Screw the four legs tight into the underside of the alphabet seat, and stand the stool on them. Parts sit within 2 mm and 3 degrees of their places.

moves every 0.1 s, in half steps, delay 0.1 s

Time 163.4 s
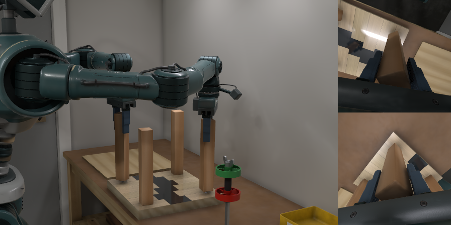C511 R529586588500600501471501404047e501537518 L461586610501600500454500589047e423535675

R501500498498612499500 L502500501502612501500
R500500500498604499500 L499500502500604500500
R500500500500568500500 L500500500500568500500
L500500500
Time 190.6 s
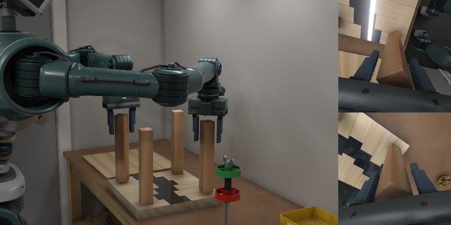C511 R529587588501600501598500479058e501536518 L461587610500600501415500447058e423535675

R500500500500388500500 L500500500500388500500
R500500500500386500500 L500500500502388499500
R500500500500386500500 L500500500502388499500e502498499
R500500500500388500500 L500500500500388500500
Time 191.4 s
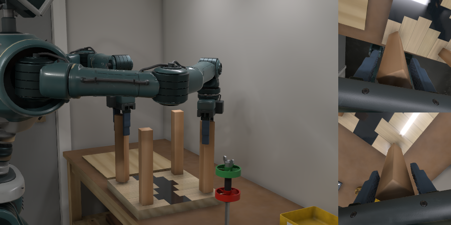C511 R529587588500600501515499599058e501536517 L461587610500600501558501419058e423536675

R500500500500402500472 L500500500500404500472e500498500
R500500500500478500500 L500500500500478500500
R500500500500560500500 L500500500500560500500
R500500500500604500500 L500500500500604500500
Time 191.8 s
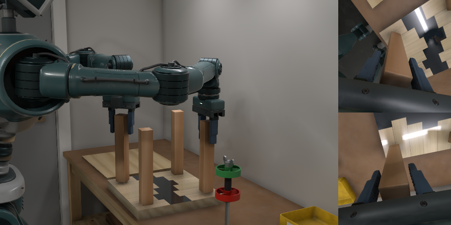C511 R529587588500600501460499592047e501536517 L461587610500600501593500462046e423537675

R500502500500612500500 L500500500500612500500
R501502498500614500500 L500500500500612500500
R500502500500614500500 L500500500500614500500
R500502500500614500494 L500500500500614500494
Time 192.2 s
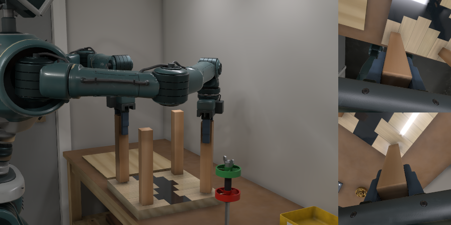C511 R529587588500600501536499593034e501536517 L461587610500600500540500408034e423536675

R500502500500612500500 L499500502500612500500
R500502500500612500500 L499500502500612500500
R500502500500612500500 L499500502500612500500e500492500
R500502500500612500500 L499500502502612501500
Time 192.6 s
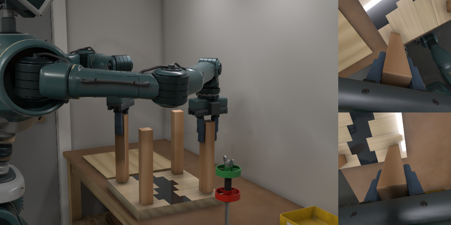C511 R529587588500600501593499538034e501537517 L461587609500600500460501408034e423536675

R502502501500612500500 L499500502502612501500
R502502501500614500500 L499500502500614500500
R502502501500614500500e501496502 L499500502500614500500
R502502501500614500500 L499500502502612501500
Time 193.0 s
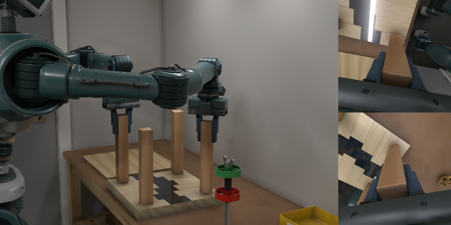C511 R529587588500600501591500458034e501538518 L461587609500600501406501467034e423535675

R502502501500612500500 L499500502500612500500
R502502499500612500500 L501500502500612500500
R502502499500614500500 L501500502502612501500
R502502499500614500500 L501500502502612501500
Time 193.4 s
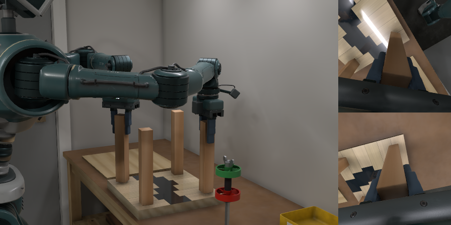C511 R529587588500600501532501405034e501537517 L461587609501600501411500546034e423535675

R502502499498612499500 L501500502500614500500
R502502499498612501500 L501500502500614500500e500490500
R502502499499614502500 L501500502502612501500
R502502499500614500500 L502500501502612501500
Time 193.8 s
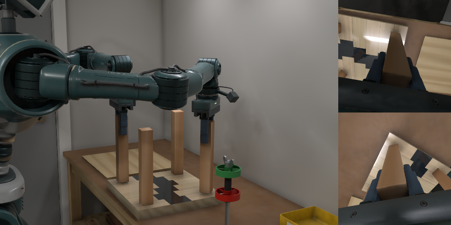C511 R529587588500600501462501408034e501539518 L461588609501600500464500593034e423535675

R503502497499598502524 L502500501500598500524
R503502497499522502500 L502500501500520500500
R502500501500438500500 L500500500502438501500
R499498502501394498500 L500500500502394501500
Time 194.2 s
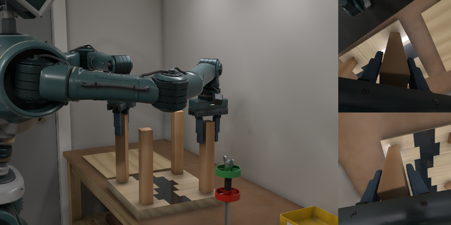C511 R529588588499600501413500451048e501540518 L461588610501600500528500596048e423534675

R499498502500384500500 L500500500500386500500
R500500500500384500500 L500502500500386500500
R500500500500386500500 L500502500500386500500
R501500498500386500500 L500500500500384500500
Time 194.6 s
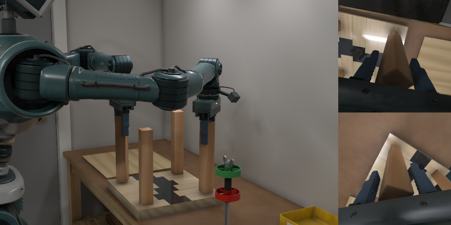C511 R529587588500600501474501403058e501539518 L461588610500600501452499587058e423535675

R500500500502386501500 L500500500500384500500
R500500500502384501500 L500500500500386500500e500494500
R500500500500384500500 L500500500500386500500
R500500500500386500500 L500500500500386500500
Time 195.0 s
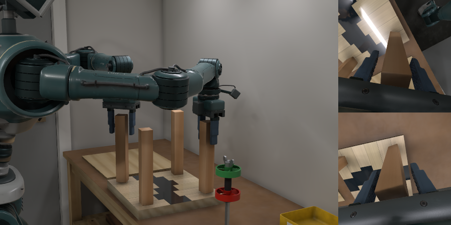C511 R529587588500600501554501416058e501538518 L461588610500600501403500523058e423535675

R499502502500386500500 L500500500500386500500
R500500500500386500500 L500500500502384501500
R500500500500386500500 L498500499502384501500
R500500500502386501500 L498500499501386498500
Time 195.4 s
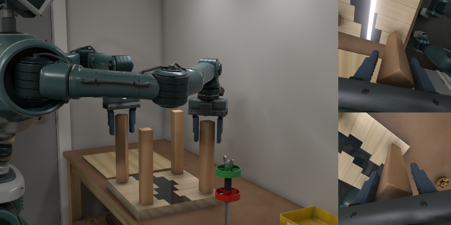C511 R529587588500600501599500483058e501537518 L461588610500600501418500443058e423535675

R500500500502400501472 L500500500501402498472
R500500500500476500500 L500500500500478500500
R500500500500562500500 L500500500500562500500
R500500500500606500500 L500500500500606500500
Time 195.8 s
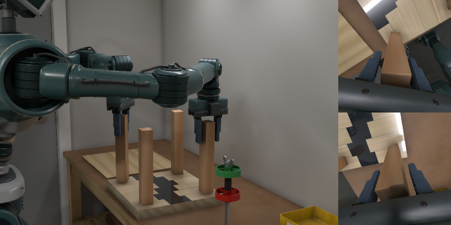C511 R529587588500600501592499540047e501537517 L461588610500600501461501408044e423536675

R500500500500614500500 L502500501500614500500
R502500501500616500500 L502500501500614500500
R502500501500616500500 L500500500500614500500
R502500501500614500494 L500500500500614500494
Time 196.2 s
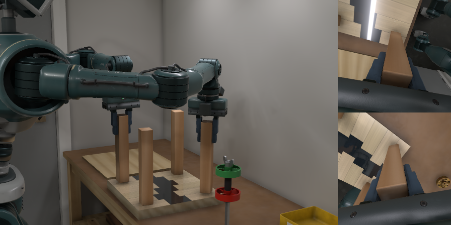C511 R529587588500600501593500462034e501538517 L461588610500600501407501463034e423536675

R502500499498614499500 L500500500500616500500e500492500
R502500499500616500500 L500500500499616502500
R502500499500616500500e501496502 L500500500499614502500
R502500499499616502500 L500500500499614502500
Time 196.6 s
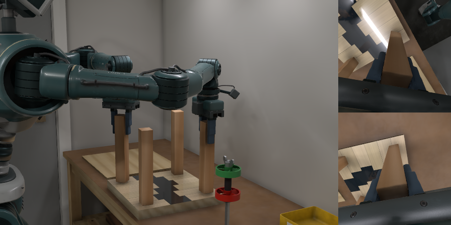C511 R529588588501600501534501406034e501538517 L461588610501600501410500544034e423535675

R502500499499616502500 L500500500499616502500
R502500499500614500500 L500500500499616502500
R502500499499614502500 L498500499499614502500
R502500499499616502500 L498500501499614502500
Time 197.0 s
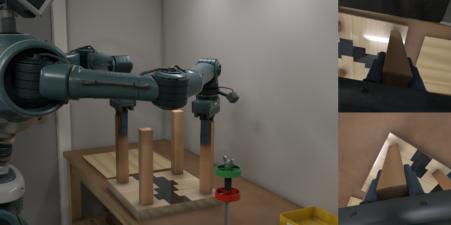C511 R529588588501600501454501411034e501538518 L461588610501600501472500596034e423535675

R503500497500608500500 L499500502502608501500e499490502
R503500497500568500500 L499500502502568501500
R503500497499528502500 L499500502502526501500
hold
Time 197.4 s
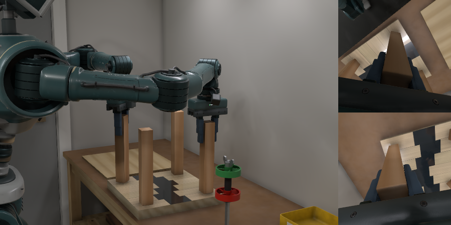C511 R529588588500600501407501462034e501540518 L461588609501600500540499591034e423534675

hold
R500500500500500500500
hold
hold
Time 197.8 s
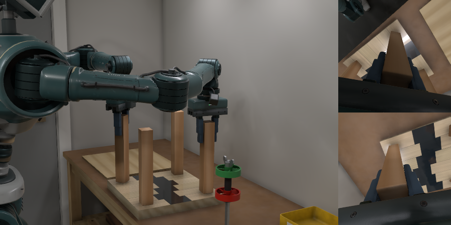C511 R529588588500600501406501465034e501540518 L461588609501600500543499590034e423534675

L499500502
R500500500500500500500
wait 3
R500500500500492500524 L499500502502492501524
R501500498500452500500 L499500502502454501500
R503500497499412502500 L500500500500412500500
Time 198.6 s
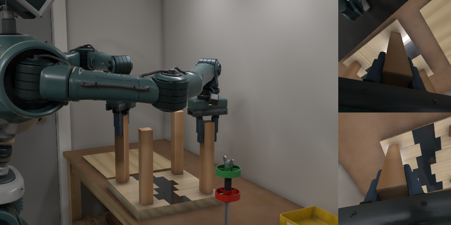C511 R529588588500600501407501464035e501539518 L461588610501600501541499591037e423534675

R502500499499392502500 L500500500500390500500
R500500500500388500500 L500500500500388500500
R500500500502386501500 L500500500500388500500
R500500500502388501500 L500500500500388500500
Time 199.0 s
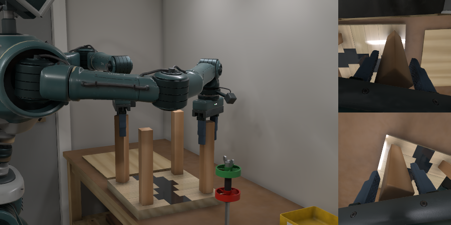C511 R529588588500600500444500417058e501539518 L461588610500600501481499598058e423534675

R500500500500388500500 L500500500500388500500
R500500500500388500500 L500500500500388500500e500496500
R500500500500386500500 L500500500500386500500
R500500500502388501500 L500500500500386500500
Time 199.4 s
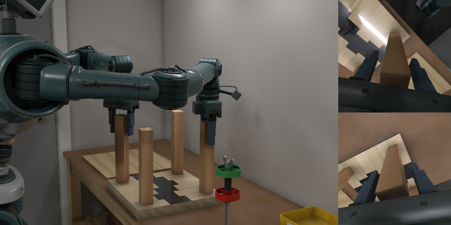C511 R529588588500600500532500405058e501538518 L461588610500600501411500545058e423535675

R500500500502388501500 L500500500500388500500
R500500500500388500500 L500500500500388500500
R500500500500386500500 L500500500500388500500
R500500500500388500500 L500500500502388501500e502494499
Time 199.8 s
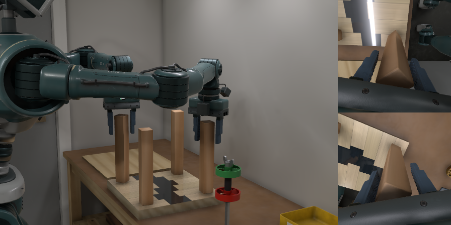C511 R529588588500600501591500459058e501537518 L461588610500600501406500466058e423535675

R500500500502388501500 L500500500502388501500
R500500500502388501500 L500500500501388498500
R500498500500388500500 L500498500501388498500
R498500499500388500500 L500500500500386500500
